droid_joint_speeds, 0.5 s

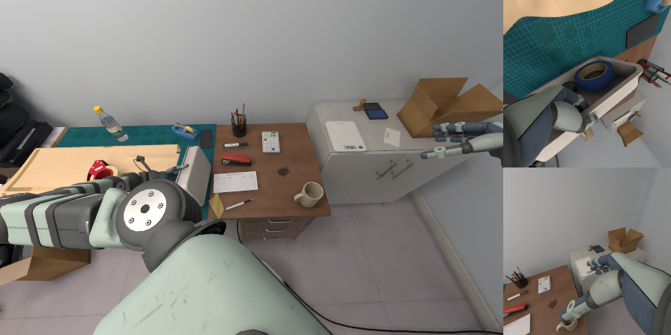R joints 143 44 60 113 32 -12 14, 501 -49 540, -5 75 -66, 100 -2 -9, 81, tips 13 -10 103, 18 89 104, 3 90 105, -11 90 102. L joints 97 134 37 95 2 -44 50, 216 517 178, 95 -26 19, -16 12 98, 0, tips 12 -34 103, 17 -44 104, 3 -42 103, -10 -40 102. Torso joints 825. Camera 103 49 797, 40 37 -84, 68 -73 0

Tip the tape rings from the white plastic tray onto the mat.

[0.00, 0.00, 0.00, 0.00, 0.00, 0.00, 0.00, 0.00, 0.000, 0.000, 0.000, 0.000, 0.000, 0.000, 0.000, 0.000, 0.000, 0.000, 0.000, 0.000, 0.34, 0.11, -0.18, -0.25, -0.02, -0.33, 0.09, 1.00, 0.000, 0.000, 0.000, 0.000, 0.000, 0.000, 0.000, 0.000, 0.000, 0.000, 0.000, 0.000, 0.000]
